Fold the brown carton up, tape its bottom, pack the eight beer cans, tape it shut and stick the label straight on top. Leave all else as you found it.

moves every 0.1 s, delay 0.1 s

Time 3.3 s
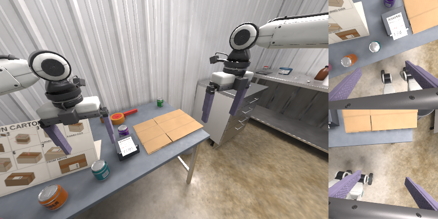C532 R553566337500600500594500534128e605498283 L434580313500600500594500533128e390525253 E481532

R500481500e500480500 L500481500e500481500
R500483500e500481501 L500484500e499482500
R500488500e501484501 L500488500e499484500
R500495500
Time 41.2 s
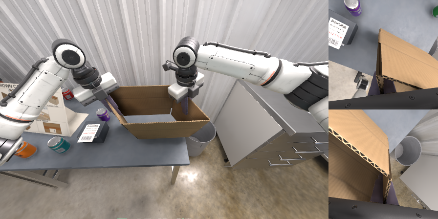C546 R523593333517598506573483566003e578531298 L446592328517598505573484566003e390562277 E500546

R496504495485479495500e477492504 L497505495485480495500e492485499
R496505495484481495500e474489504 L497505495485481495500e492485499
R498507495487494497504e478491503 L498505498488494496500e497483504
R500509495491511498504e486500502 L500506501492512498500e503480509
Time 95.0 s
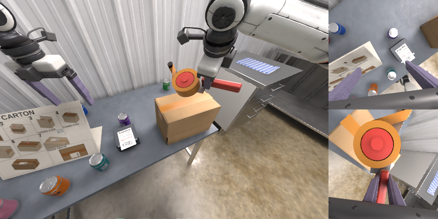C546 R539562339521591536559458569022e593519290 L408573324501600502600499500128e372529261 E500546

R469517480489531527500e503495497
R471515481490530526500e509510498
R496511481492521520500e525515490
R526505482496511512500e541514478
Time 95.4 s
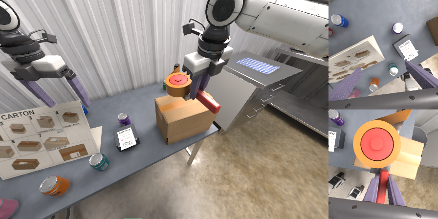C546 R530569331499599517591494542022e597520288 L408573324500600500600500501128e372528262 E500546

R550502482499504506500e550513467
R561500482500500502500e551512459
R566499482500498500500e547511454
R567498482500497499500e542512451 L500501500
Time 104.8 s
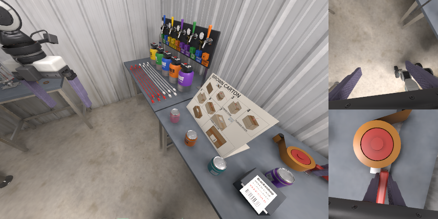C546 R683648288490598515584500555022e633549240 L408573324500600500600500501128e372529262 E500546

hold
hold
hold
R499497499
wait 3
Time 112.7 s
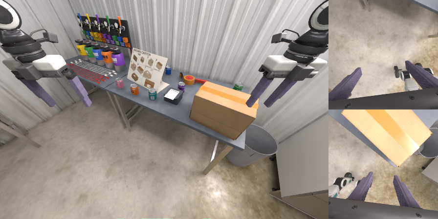C546 R588573325500600500600500500060e624531265 L408573324500600500600500501128e372528263 E500546

L499501501 B489500492
B498500495
B509500492
B520500481
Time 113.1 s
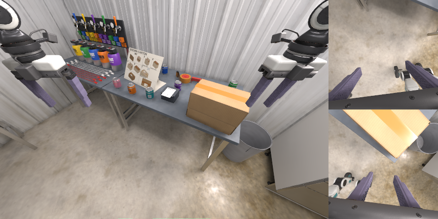C546 R588573325500600500600500501060e624531265 L408573324500600500600500501128e372528263 E500546

B531499469
R502502501 L501501502 B540498458
L502500502 B549498450
B556497442
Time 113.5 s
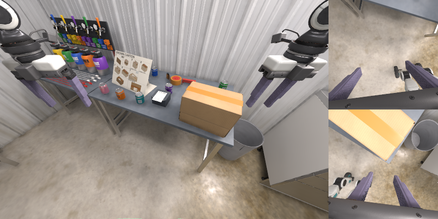C546 R588573325500600500600500500060e623531264 L408573325500600500600500500128e371528257 E500546

B561496437
B564496434
L501500501 B565496432
B565496433
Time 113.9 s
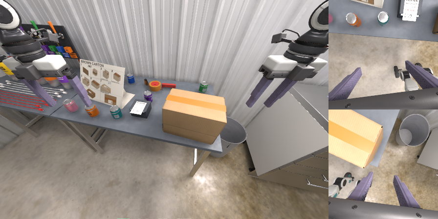C546 R588573325500600500600500500060e625531264 L408573325500600500600500501128e373528263 E500546

B562496436
B557497441
B550497447
L500499498 B542498456
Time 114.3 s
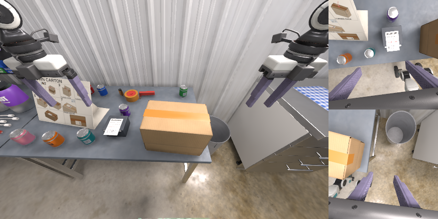C546 R588573325500600500600500500060e624531264 L408573325500600500600500500128e373528262 E500546

B533499466
L499499498 B523500477
R499499499 B511500488
R498499499 L499499498
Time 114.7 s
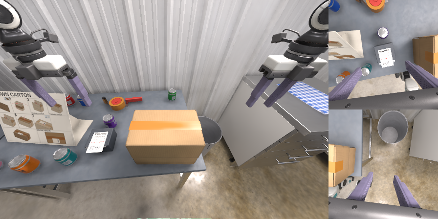C546 R588573325500600500600500501060e624531264 L408573324500600499600500501128e372528262 E500546

R499499499
hold
R500500501 L500501501
hold
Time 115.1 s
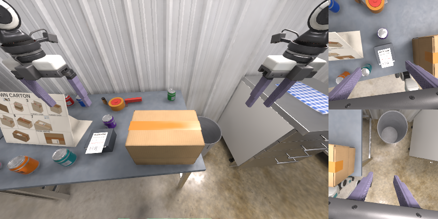C546 R588573325500600500600500500060e624531264 L408573324500600500600500501128e372528262 E500546

hold
hold
hold
R478516505494500515470 L525512502495505484460
R456531510489500530500 L550524504490509469460
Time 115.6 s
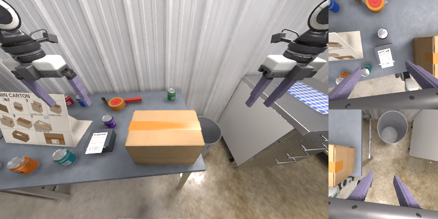C546 R584575326491600497600509501060e624533266 L412575325509600497600491498128e373530264 E500546

R447536513487500536500 L559528507488511463460
R448533512488501536500 L559525506488511463460
R450530508489502536500 L557522503489510462460
R453528503492503537500 L554522500491508462460e517535516
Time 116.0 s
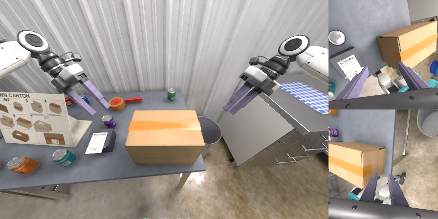C546 R559591331436574478577563492030e618545272 L440587327563572473573432489086e379542272 E500546

R459524493497505537500 L546522492494501462460e505538499
R468519481502509536500 L536520483497493462460
R479511469508513533500e529521442 L520516472500484466476
R488505461511516529500e532506434 L507513466501478472500
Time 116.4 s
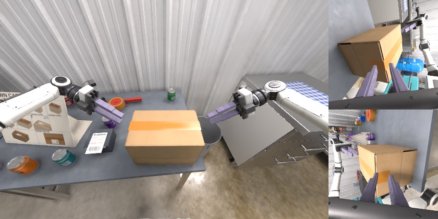C546 R547599323408538489539591488030e624559258 L453595320592534479534406497029e376558262 E500546

R494501464510515522500e523501443 L500508471501480480500
R497500473507511516500e512502460 L498504481501486488500
R498501480506508512500e505508469 L499503488501491493500e491502473
R498501482505506510500e500516470 L499503490500493494500e495507478
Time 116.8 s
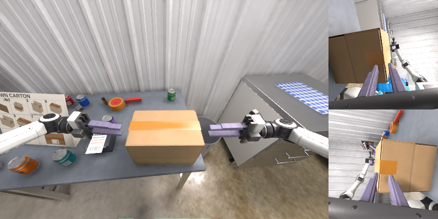C546 R546599311401512510511599495030e631561238 L453598311599513502513401500029e367560243 E500546

R499501482504505509500e497520470 L499502490500494495500e498509480
R499501484504505508500e495520472 L499502491501494495500e499511479
R500501490502503505500e496513481 L499503490501493494500e501516474
R500501497501501502500e498505493 L498504488501492493500e503519469
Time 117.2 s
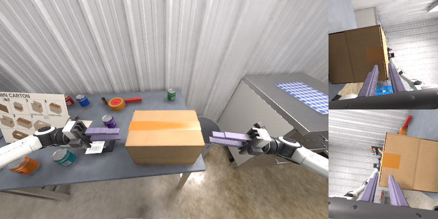C546 R545599305402501517501600500030e630568227 L452599307599505512505400500029e367565233 E500546

L497503491500494495500e503514476
R500500500 L499501496
L500500499500499499500
hold
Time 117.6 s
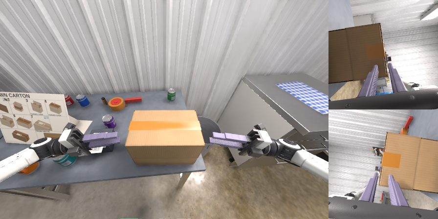C546 R545599305401500517500600500030e629568227 L452599305598500518500400500029e368568227 E500546

hold
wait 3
R499500499
hold
hold
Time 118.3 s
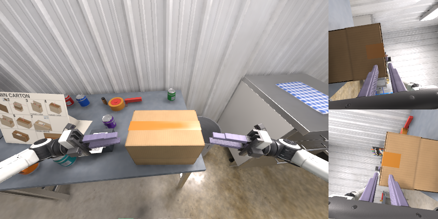C546 R545599305401500517500600500030e630568227 L452599305598500518500400500029e368568226 E500546

R491509501e492516498 L510510500500499500500e507514497
R482518502e485530497 L520519499500498500500e513526493
R480516502e484529497 L522516499500498500500e514526492
R483508502500501500500e487520496 L517508500e511519493
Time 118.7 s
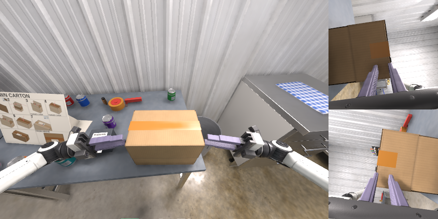C546 R539604305401500517500600500030e625578226 L458605304598500520500400500029e372577224 E500546

R489503501e492512496 L510503500e508512495
R494499500499500500500e496507497 L506499499499500500500e504507496
R494493499497500500500e498504497 L506493499497500500500e502503496
R494484500494500500500e500500497 L506484499494500500500e499499496
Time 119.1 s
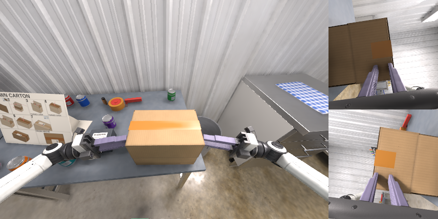C546 R538604306402500518500600498030e623581224 L460604305598501521500400502029e374580222 E500546

R494474502486499500500e504494501 L507474500486500499500e495493497
R496470505478498500500e505491506 L508470502478499499500e493489500
R496473507474498500500e506489512 L509473503474499499500e495490501
R496479508472498500500e507486517 L509479503472498499500e498496502
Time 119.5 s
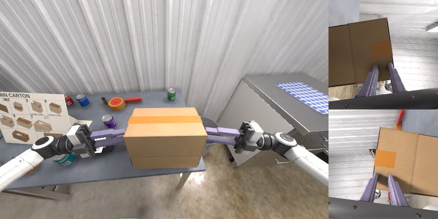C546 R539594309402506516501595470030e625577226 L460594306597506522500405530029e371576222 E500546

R496486509472498500500 L509486504472498498500e497496505
R496492510472497499500 L509492504472498498500e495491510
R496497511472497499500 L509497505472498498500e494488514
R496502512472498499500 L509502506472498498500
